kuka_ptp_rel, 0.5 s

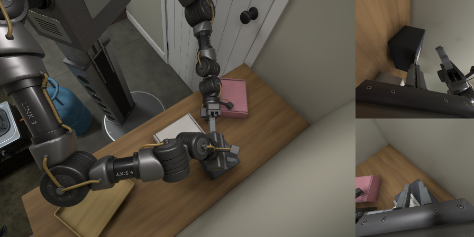R joints 41 39 -49 94 -41 -36 73, 647 -220 140, 64 32 -70, 44 -90 0, 22. L joints 43 5 -86 60 6 10 137, 567 -156 80, 40 -90 -20, 8 -19 98, 1. Torso joints 848. Base. Camera 528 -435 767, -15 39 -91, 91 40 2

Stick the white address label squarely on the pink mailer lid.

R: PTP_REL {A1 0.00, A2 0.00, A3 -0.01, A4 0.25, A5 -0.07, A6 -0.23, A7 0.13}
L: PTP_REL {A1 0.70, A2 2.67, A3 0.12, A4 5.80, A5 -0.46, A6 -3.18, A7 0.38}
L: GRIP(0.1)
